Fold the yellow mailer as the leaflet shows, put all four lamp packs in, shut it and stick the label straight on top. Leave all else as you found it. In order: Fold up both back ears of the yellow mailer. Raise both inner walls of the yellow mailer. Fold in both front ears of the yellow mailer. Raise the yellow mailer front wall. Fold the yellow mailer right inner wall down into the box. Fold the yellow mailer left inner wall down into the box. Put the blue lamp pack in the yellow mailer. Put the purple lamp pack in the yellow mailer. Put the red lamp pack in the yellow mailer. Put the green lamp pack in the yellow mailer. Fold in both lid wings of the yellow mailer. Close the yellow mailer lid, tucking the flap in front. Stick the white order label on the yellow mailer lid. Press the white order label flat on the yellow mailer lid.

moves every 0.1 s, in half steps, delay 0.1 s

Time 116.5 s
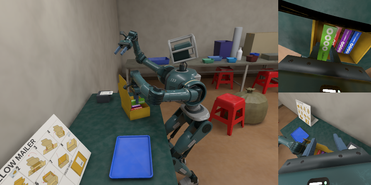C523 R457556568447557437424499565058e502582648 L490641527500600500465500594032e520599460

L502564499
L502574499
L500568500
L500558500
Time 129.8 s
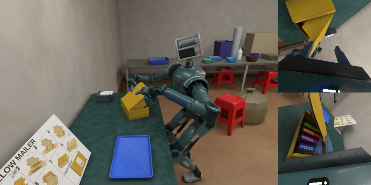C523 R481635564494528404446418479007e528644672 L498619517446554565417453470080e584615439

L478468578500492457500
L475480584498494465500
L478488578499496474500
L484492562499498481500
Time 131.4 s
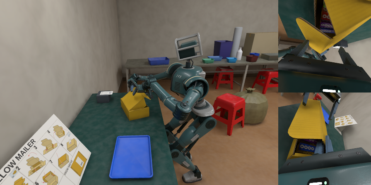C523 R481636564495528404446418479008e528644672 L496634542464570562408483465100e556619449

L482518491498500501460
L492508496498500501460
hold
hold
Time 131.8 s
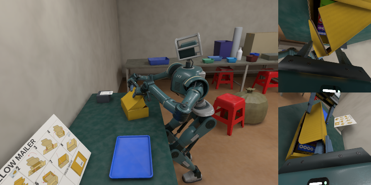C523 R481635564495528404446418479007e528644672 L493636541464570562408483465069e556620449

hold
L503504501
hold
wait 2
R499498498498500501519
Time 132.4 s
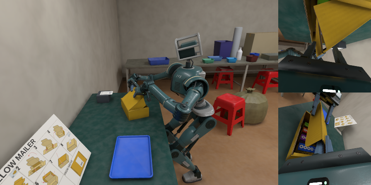C523 R481636564495528404446418479007e528644672 L493635541463569562408482465056e556620449

hold
hold
hold
R494502516 L501502502
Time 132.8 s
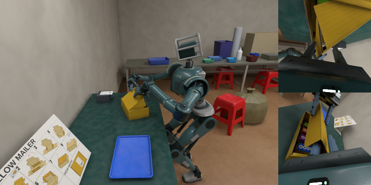C523 R481635564495527404447418480026e528644672 L493636541463569562408482465056e556620449

R479502555 L498504501501506497500
R463500588504506499512 L497504502499508498500
R456504585512514499500 L499508503
R452506571521524498500 L502512503
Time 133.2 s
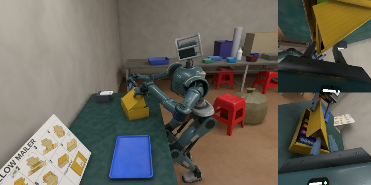C523 R476635577492529405446419479032e533642679 L493636541465570563407482468056e555620450

R448508555531536499500 L506520506
R447512543538546499500 L509524506
R444514535540552499500 L511526505
R440516533539558505500 L516528509503502493519
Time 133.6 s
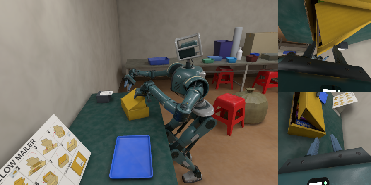C523 R464637589467551421439424477039e532631683 L495639541465570562407481468056e557621449

R440520533536562510500 L528528513504502485500
R441522535530562516500 L535524513507500478530
R441522535527564523500 L531522510508500476500
R446522531521560524500 L522520507507500481500
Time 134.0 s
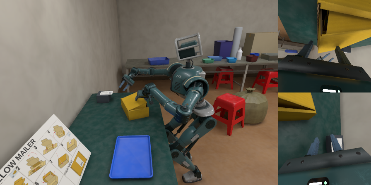C523 R453641595437562453436424485039e528627680 L500643544471570565406491468078e558623449

R456520527516552523500 L512522504
R467516522512542521500 L506524501501500494500
R477510516509528513500 L503518501
R487508509506516508500 L501510502
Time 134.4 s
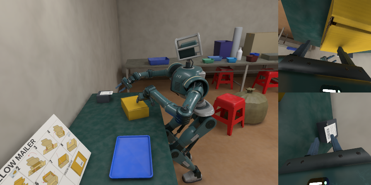C523 R443645601415552492448415498039e522632671 L503648544477571567405500468090e559625449

R493504504503508505500
L501504502
hold
hold
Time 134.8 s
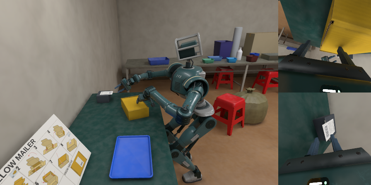C523 R442646602413550498450413499039e522632670 L503649545477571567405500467090e559625449

hold
hold
hold
R499500498
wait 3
R479508502 L501484502
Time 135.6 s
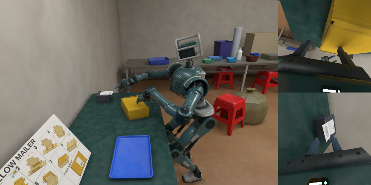C523 R442646602414550498450413499039e521632670 L503649545477571567405500467090e559625449

R461516502 L495466496499502498460
R462514501 L460458474491500497460e478472507
R473506499 L425460449482500495460
R477502498 L411462440478500493460
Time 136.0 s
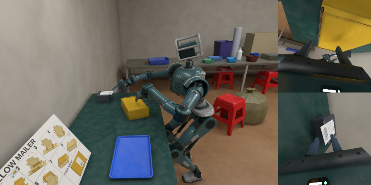C523 R435648602414550498450414499039e520633668 L497642540478574563405500468073e556622450

R478504500 L414464437481500493460
R478502500 L439474430488500496460
R482500498500498500462 L466484429494500499460
R490500500 L488492453498498501466
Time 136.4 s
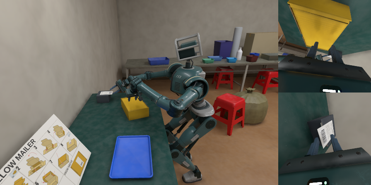C523 R430649602414550498450414498039e519633665 L482635526482582555405500468037e548616455

L497498485
R499500503
R500500500 L498502501500500500500
hold
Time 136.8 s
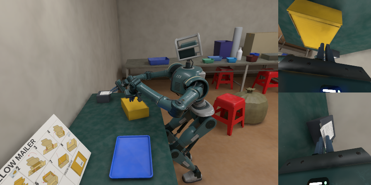C523 R429649602414550497450414498005e519633665 L481635522481582554405500468006e550616454

hold
hold
R504478499
R507450500
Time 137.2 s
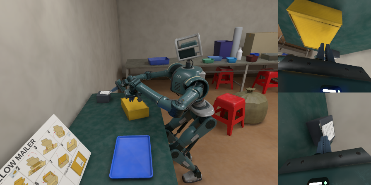C523 R429647602414550497450414498000e518632665 L481635522482582554405500468006e549616454

R512428499
R520428494
R532434483500498500500
R545444470500496500500
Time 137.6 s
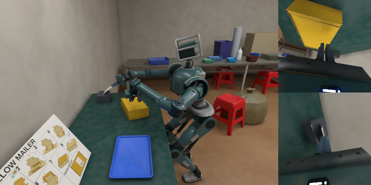C523 R434632601414550497450414498000e517626665 L481635522482582554405500468006e549616454

R556460455500492500500
R565478442499490498500
R571490433500490500500
R576496427502488499500
